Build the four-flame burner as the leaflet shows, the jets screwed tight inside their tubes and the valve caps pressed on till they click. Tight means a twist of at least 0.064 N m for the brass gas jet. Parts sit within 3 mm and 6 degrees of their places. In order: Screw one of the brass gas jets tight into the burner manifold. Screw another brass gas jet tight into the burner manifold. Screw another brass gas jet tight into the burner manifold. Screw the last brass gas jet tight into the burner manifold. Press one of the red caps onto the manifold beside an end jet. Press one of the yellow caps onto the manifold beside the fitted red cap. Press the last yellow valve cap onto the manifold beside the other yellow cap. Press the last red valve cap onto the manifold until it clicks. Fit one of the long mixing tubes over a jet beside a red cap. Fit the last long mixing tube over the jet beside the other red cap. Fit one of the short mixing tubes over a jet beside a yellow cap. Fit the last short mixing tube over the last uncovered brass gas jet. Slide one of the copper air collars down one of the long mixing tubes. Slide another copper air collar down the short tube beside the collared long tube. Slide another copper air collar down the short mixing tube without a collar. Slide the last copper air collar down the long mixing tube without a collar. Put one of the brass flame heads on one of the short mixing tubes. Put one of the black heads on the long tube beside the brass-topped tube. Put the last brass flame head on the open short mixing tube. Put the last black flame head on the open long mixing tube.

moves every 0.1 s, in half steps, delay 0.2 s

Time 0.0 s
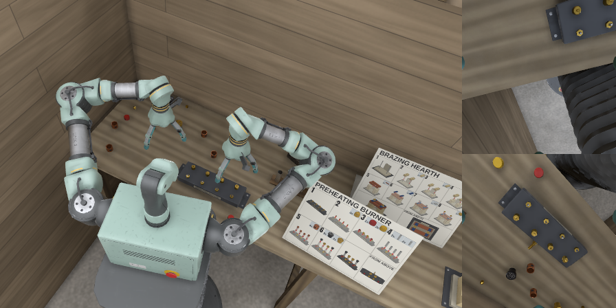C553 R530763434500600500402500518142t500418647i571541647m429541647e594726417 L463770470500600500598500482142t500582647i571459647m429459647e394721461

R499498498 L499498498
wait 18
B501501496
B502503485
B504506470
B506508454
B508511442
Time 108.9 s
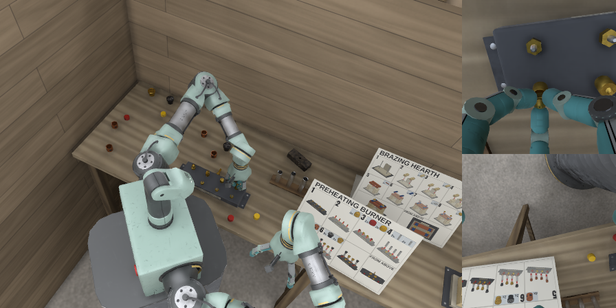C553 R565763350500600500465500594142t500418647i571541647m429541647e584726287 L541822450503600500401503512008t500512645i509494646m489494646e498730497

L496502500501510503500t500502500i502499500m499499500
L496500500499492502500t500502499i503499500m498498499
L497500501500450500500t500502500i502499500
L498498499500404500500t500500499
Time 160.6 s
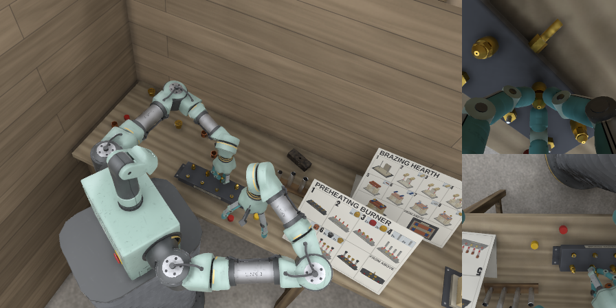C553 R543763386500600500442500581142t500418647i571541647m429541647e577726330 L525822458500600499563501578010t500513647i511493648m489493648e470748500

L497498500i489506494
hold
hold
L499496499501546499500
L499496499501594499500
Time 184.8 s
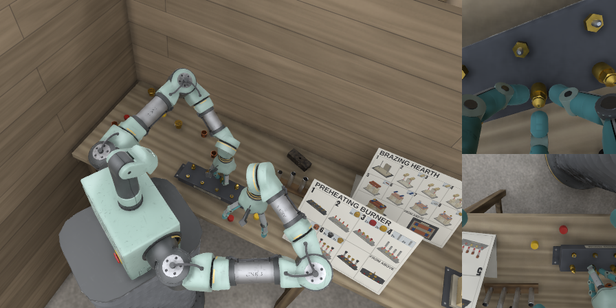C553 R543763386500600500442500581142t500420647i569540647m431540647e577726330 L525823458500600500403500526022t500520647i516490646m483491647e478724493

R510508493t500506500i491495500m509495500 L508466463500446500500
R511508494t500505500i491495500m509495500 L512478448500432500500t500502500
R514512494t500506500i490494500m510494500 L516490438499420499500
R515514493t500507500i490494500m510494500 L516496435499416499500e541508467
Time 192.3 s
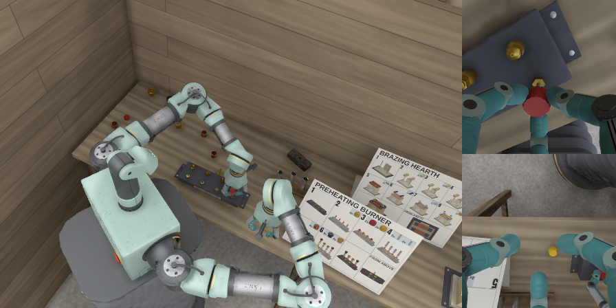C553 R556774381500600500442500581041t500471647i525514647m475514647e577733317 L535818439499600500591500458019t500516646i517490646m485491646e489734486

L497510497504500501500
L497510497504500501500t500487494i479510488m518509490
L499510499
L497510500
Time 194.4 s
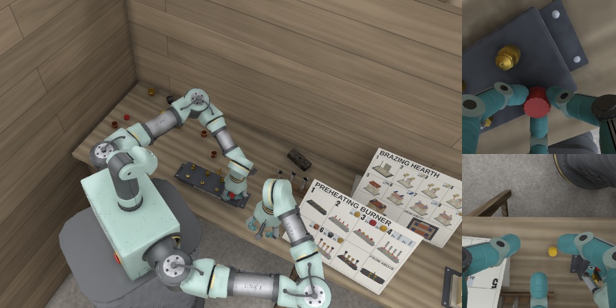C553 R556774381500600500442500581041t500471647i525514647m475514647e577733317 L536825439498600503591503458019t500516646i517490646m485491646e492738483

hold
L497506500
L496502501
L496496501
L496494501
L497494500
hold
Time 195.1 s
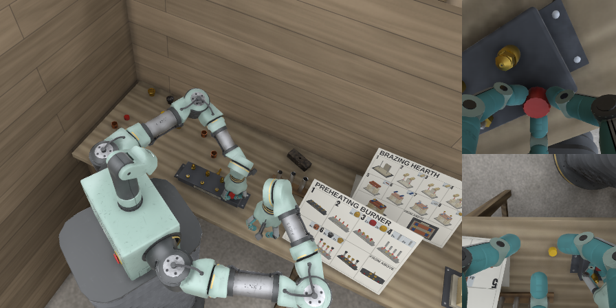C553 R556774381500600500442500581041t500471647i525514647m475514647e577733317 L536825439498600503591503458019t500516646i517490646m485491646e492738483

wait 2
Lt500490496i484508492m514507493
L497494500t500497499i494503498m505502498
Lt500501500i501500500m499500500
Lt500502500i502499500m498499500
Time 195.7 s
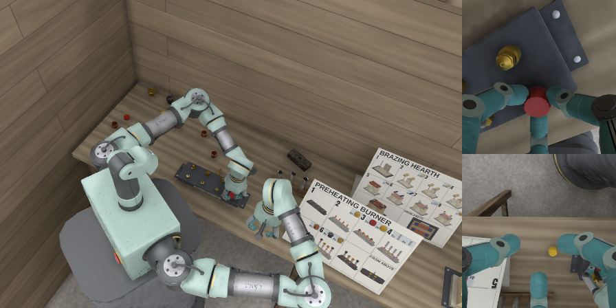C553 R556774381500600500442500581041t500471647i525514647m475514647e577733317 L536825439497600503591503458020t500516646i517490646m485491646e492738483

Lt500503499i502498499m498499499
Lt500504499i503498499m497498499
Lt500506500i504498500m496498500
Li502499501
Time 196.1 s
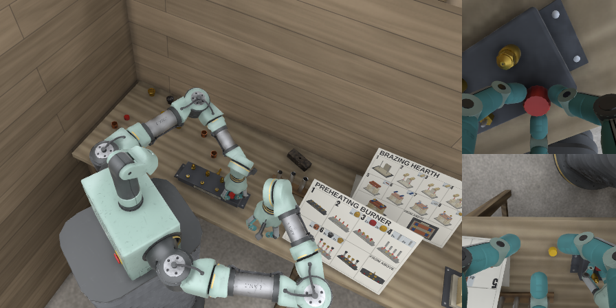C553 R556774381500600500442500581041t500471647i525514647m475514647e577733317 L536824439498600503591503458025t500519647i519489646m482490646e492738483

hold
hold
L497480500t500501500
L499464499500498500500t500504500i503499500m496498501
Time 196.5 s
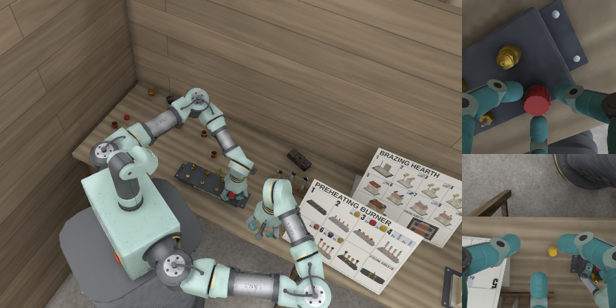C553 R556774381500600500442500581041t500471647i525514647m475514647e577733317 L536824439498600503591503458034t500525647i522487647m479488646e491738483

L508448494500488500500
L521450484499474499500m497498500
L546464467499452499500
L570480451500436497500
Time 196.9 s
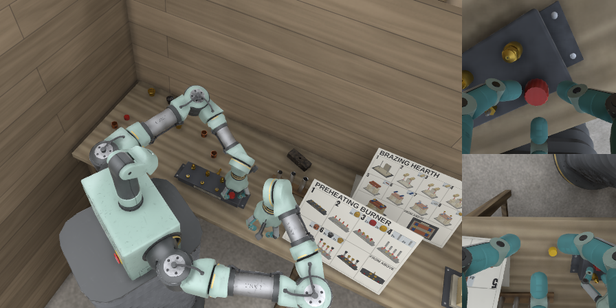C553 R556774381500600500442500581041t500471647i525514647m475514647e577733317 L536819438497600503592503461040t500528647i524486647m476486647e491735483

L586500441500426497500
L591514438499422496500
L586528441499422496500
L576536448499428496500
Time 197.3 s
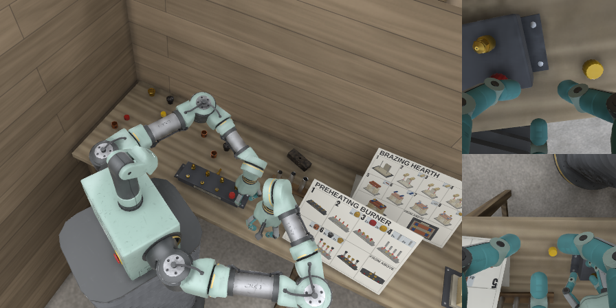C553 R556774381500600500442500581041t500471647i525514647m475514647e577733317 L546816432498600502600502490041t500529647i525486647m475485646e498735476

L553540463499442496500
L531536477499458496500
L513524490500476497500
hold
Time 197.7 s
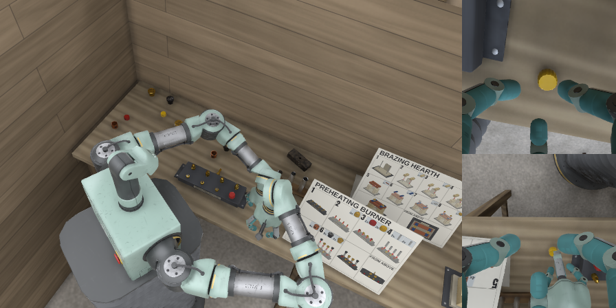C553 R556774381500600500442500581041t500471647i525514647m475514647e577733317 L560822423499600500595501532041t500529647i525486647m475485646e506743463

hold
hold
L496498499499500499500
hold
hold
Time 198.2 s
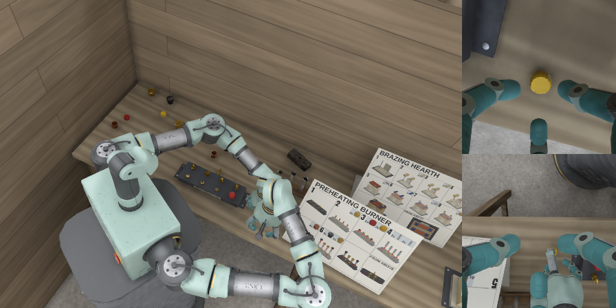C553 R556774381500600500442500581041t500471647i525514647m475514647e577733317 L562825422500600500591500542041t500529647i525486647m475485646e507746461

L496498501500500500500
hold
Lt500498500i498501500m502501500
L497508500t500496499i494503498m505503499
L500520500t500498500i498501500m502501500
L500538500t500496499i494503498m505503498
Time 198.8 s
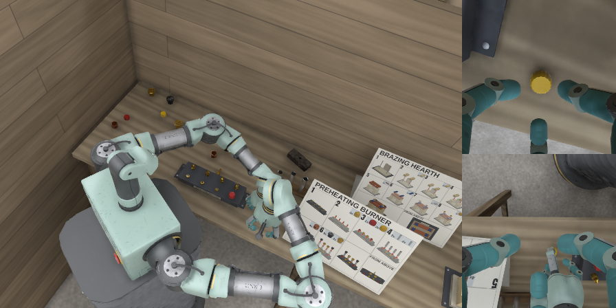C553 R556774381500600500442500581041t500471647i525514647m475514647e577733317 L562825421500600500591500542041t500528647i525486647m475486646e507747462

L500546500t500501501i502499501m499500501
L497544500
L497536500
L497520500501500499500
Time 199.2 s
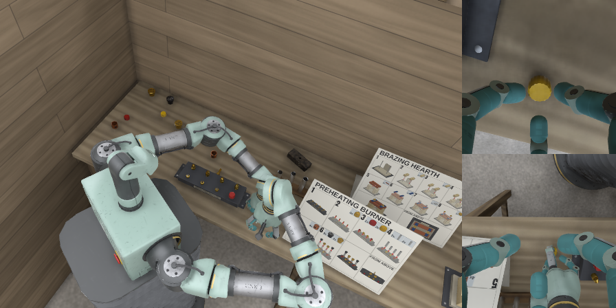C553 R556774381500600500442500581041t500471647i525514647m475514647e577733317 L562829421500600500591500542032t500525646i520488646m479488645e507750461

hold
hold
Lt500495500i496502500m504502500
Lt500494500i495503500m505503500
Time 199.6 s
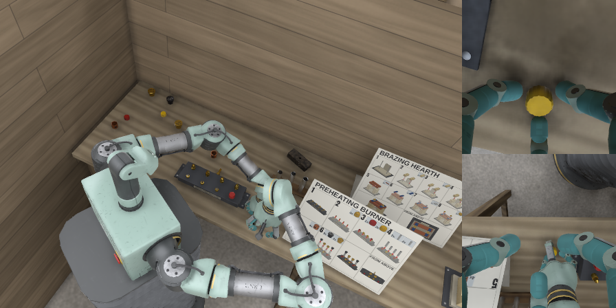C553 R556774381500600500442500581041t500471647i525514647m475514647e577733317 L563836421500600500591500542037t500527647i523487647m477487647e507754460

Lt500494500i495503500m505503500
Lt500494500i495503500m505503500
Lt500494500i495503500m505503500
Lt500498499i498501499m502501499
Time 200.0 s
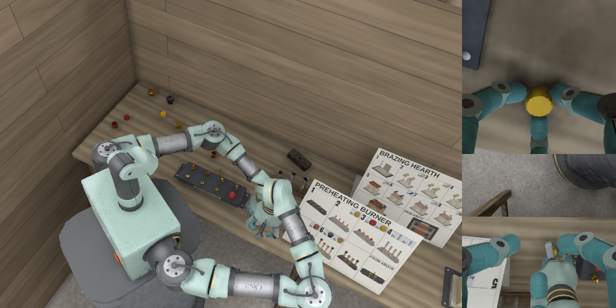C553 R556774381500600500442500581041t500471647i525514647m475514647e577733317 L563836421500600500591500542027t500521647i519489647m481490647e507754460

Lt500494496i492505495m509505495
Lt500488494i485509491m516509491
Lt500484492i480511488m520511488
Li481510490
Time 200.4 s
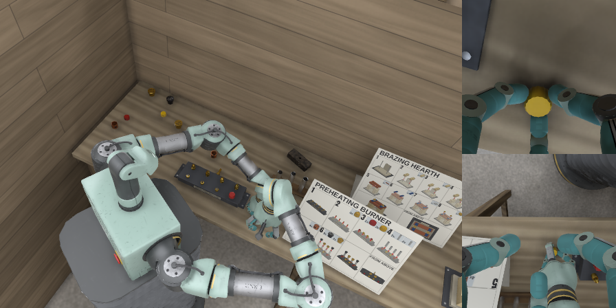C553 R556774381500600500442500581041t500471647i525514647m475514647e577733317 L563835421500600500591500542022t500519647i517490647m483491647e508754460

hold
hold
L496478501m519512489
L493458501
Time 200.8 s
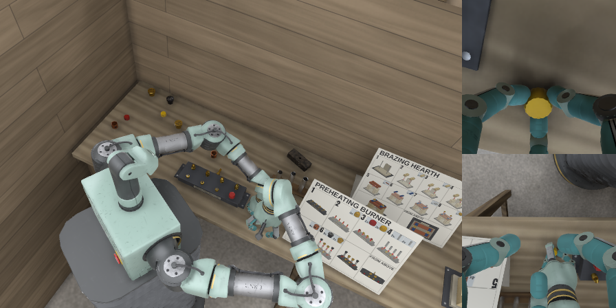C553 R556774381500600500442500581041t500471647i525514647m475514647e577733317 L563836421500600500591500542019t500517646i516491646m484491646e507754460

L480426509
L462410519
L437406536
L413418549
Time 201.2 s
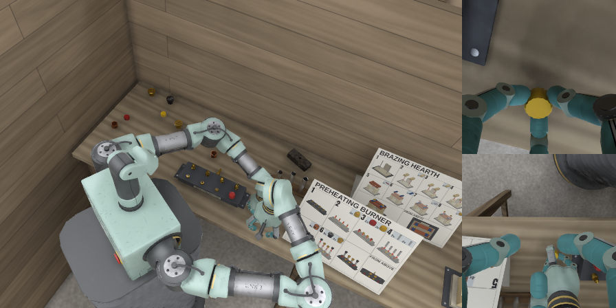C553 R556774381500600500442500581041t500471647i525514647m475514647e577733317 L562830422500600500591500542019t500517646i516491646m484491646e507750461

L394438559
L386454565
L380470568
L380484568
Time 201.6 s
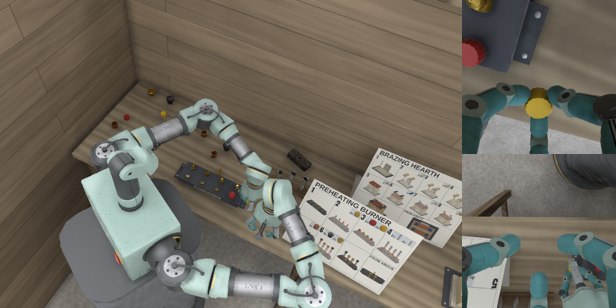C553 R556774381500600500442500581041t500471647i525514647m475514647e577733317 L550816429501600500591499542019t500517646i516491646m484491646e499739474

L383498565
L393510560
L417522547
L444526532
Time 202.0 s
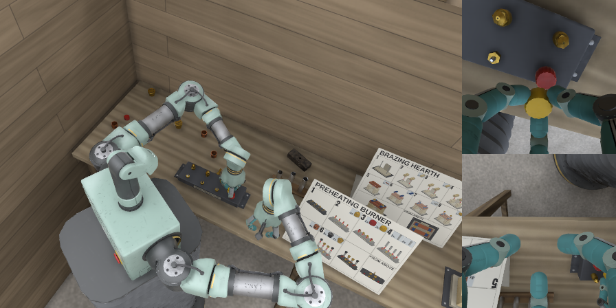C553 R556774381500600500442500581041t500471647i525514647m475514647e577733317 L533813439501600500591499542019t500517646i516491646m484491646e484735490

L469522514
hold
hold
hold
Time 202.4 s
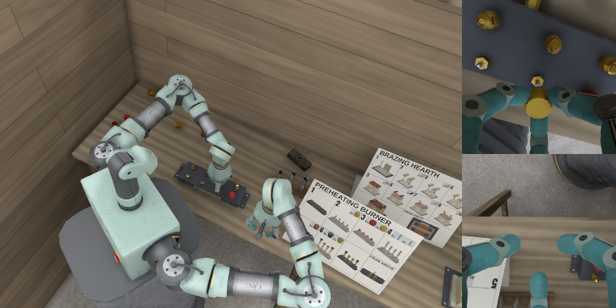C553 R556774381500600500442500581041t500471647i525514647m475514647e577733317 L520816446501600500591499542019t500517646i515491646m484491646e475737497

hold
hold
L499500501
L501504501t500486493i482508490
L501508501503500500500
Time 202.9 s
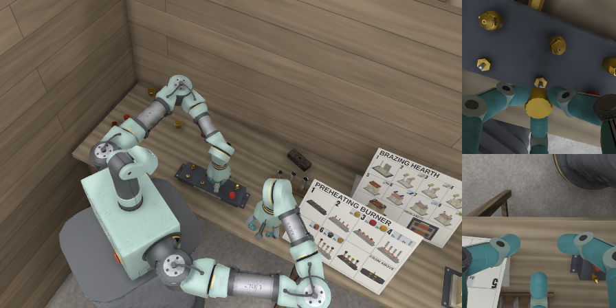C553 R556774381500600500442500581041t500471647i525514647m475514647e577733317 L519817446500600500591500542019t500517646i515491646m484491646e475737497

L501512501
L500512503
L499512501501500499500
L497510500
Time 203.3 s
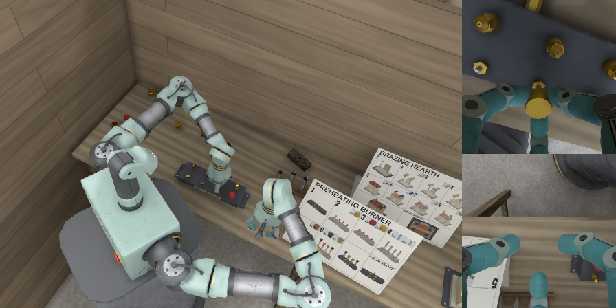C553 R556774381500600500442500581041t500471647i525514647m475514647e577733317 L520819447500600501591499542019t500517646i515491646m484491646e476738497

L497510500
L497512500
L497512500
L497512500
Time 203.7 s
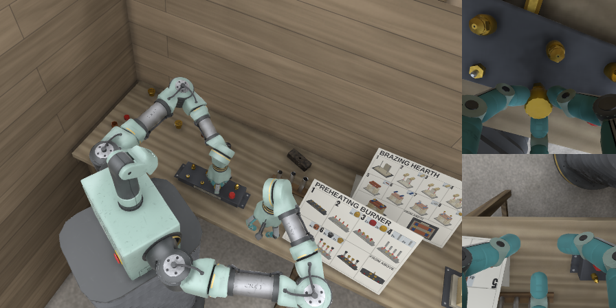C553 R556774381500600500442500581041t500471647i525514647m475514647e577733317 L520821447501600502591499542019t500517646i515491646m484491646e476739496

L497510500
L497510500
L499508499
hold
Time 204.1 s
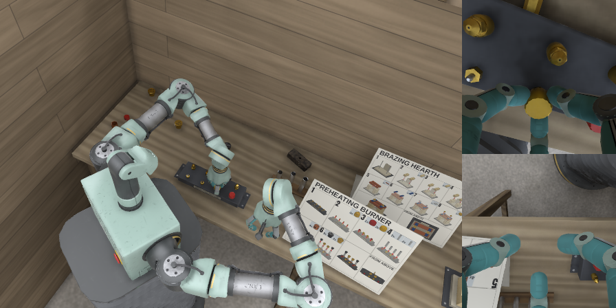C553 R556774381500600500442500581041t500471647i525514647m475514647e577733317 L520824447501600502591499542019t500517646i515491646m484491646e477741496

hold
L497500500
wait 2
L497502500
L497506500
L497510500
L497512500
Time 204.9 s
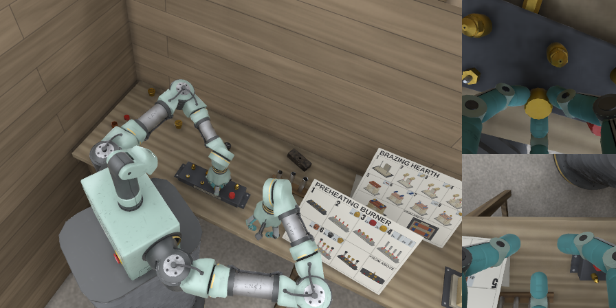C553 R556774381500600500442500581041t500471647i525514647m475514647e577733317 L520825447501600502591499542019t500517646i515491646m484491646e477742496

L497512500
hold
hold
hold
L497506500
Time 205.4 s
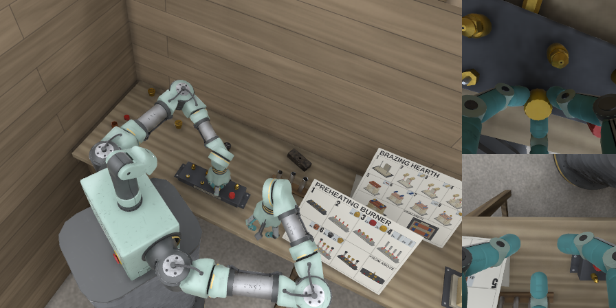C553 R556774381500600500442500581041t500471647i525514647m475514647e577733317 L520825447501600502591498542019t500517646i515490646m484491646e477742496

L497500500
L497496500
L497494500
L497494500
Lt499487494i483510491m520512488
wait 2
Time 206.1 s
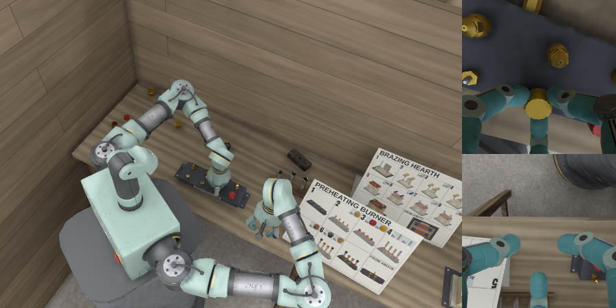C553 R556774381500600500442500581041t500471647i525514647m475514647e577733317 L520825447500600502591499542019t500517646i515490646m484491646e477742496

Lt500493497i491505496m511507495
L499494501t500499500i499500500m501500500
Lt500501500i501499500m499499500
Lt500502499i502499499m498499499
Lt500504499i503499499m497499499
Lt500505500i504498500m496498499
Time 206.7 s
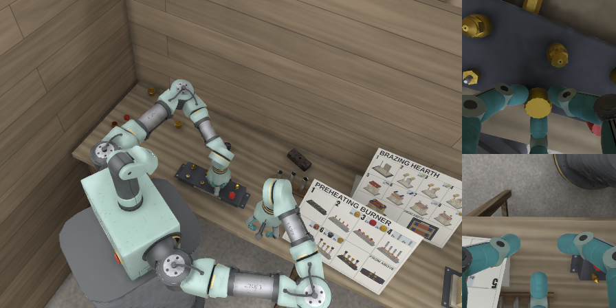C553 R556774381500600500442500581041t500471647i525514647m475514647e577733317 L520825447501600502591499542023t500518647i517489647m482489647e477742496

Lt500505501
Lm498499500
Li502499500
Lt500501500
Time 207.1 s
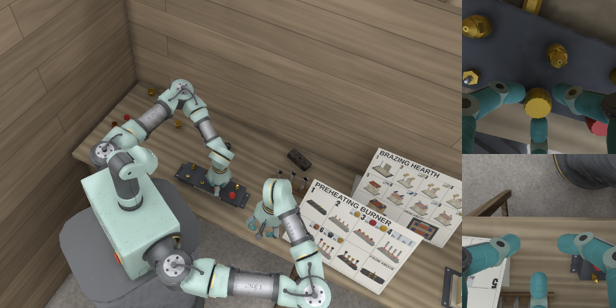C553 R556774381500600500442500581041t500471647i525514647m475514647e577733317 L520824447501600502591499542032t500523646i520488646m478488646e477741496

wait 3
L497478497
L496460501t500504500i503499500m497498500
L485450519500498500500
L471454541
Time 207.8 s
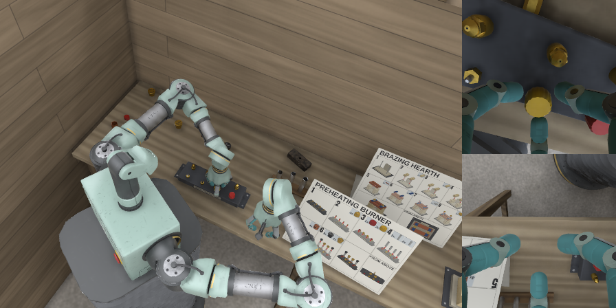C553 R556774381500600500442500581041t500471647i525514647m475514647e577733317 L520823447501600502591499542035t500525646i522487646m478487646e477741496

L451466573500496500500
L437474598500494500500
L425484614
L422488619500494500500
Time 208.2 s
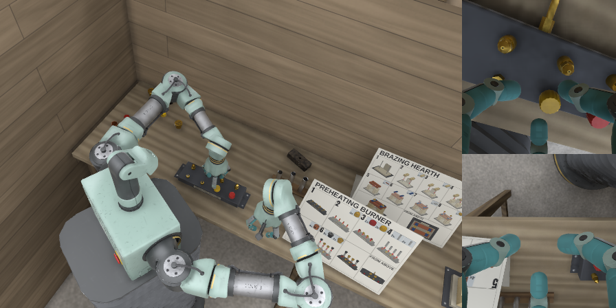C553 R556774381500600500442500581041t500471647i525514647m475514647e577733317 L515816454501600502590499543042t500529647i525486646m475486646e470736500

L419492620500494500500e370486538
L422492619500494500500e374488528
L422494619500494500500
L422496619499494501500
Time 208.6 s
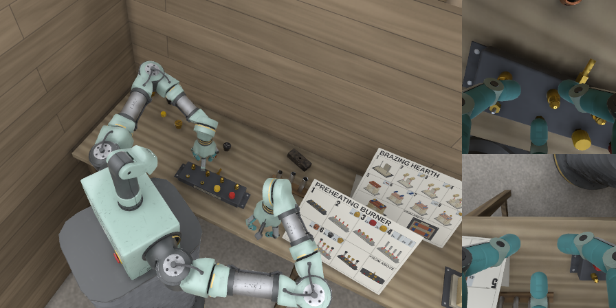C553 R556774381500600500442500581041t500471647i525514647m475514647e577733317 L502815475501600501588499547042t500529647i525486646m475485646e448734509

L422498619
L422500619501494501500
L423502618501494501500
L423502618501494501500
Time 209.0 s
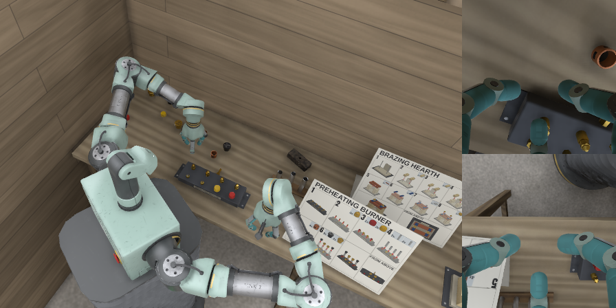C553 R556774381500600500442500581041t500471647i525514647m475514647e577733317 L491814492501600500587499549042t500529647i525486646m475485646e427733512

L422504617500494500500
L423504618500494500500
L422508619
L423510618501494501500
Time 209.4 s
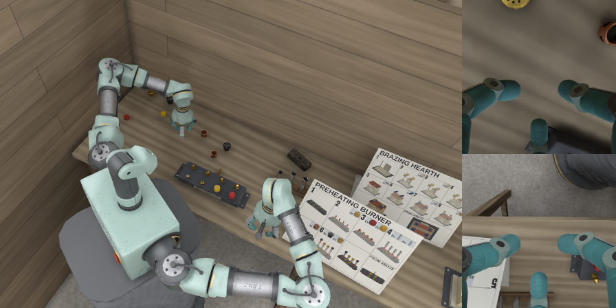C553 R556774381500600500442500581041t500471647i525514647m475514647e577733317 L477815515500600500585500552042t500529647i525486646m475485646e410736511

L422514617
L423516615501494501500
L426522612501494501500
L433528602
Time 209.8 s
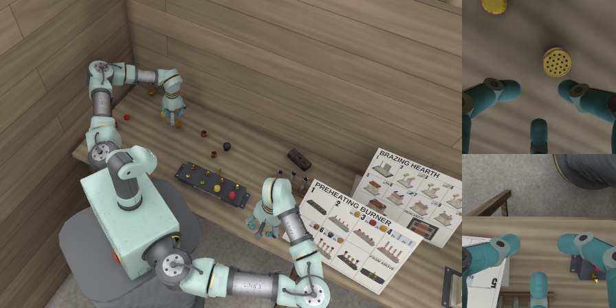C553 R556774381500600500442500581041t500471647i525514647m475514647e577733317 L464817535500600500584500555042t500529647i525486646m475485646e401739509

L448532578503496500500
L467532551
L483522526
hold
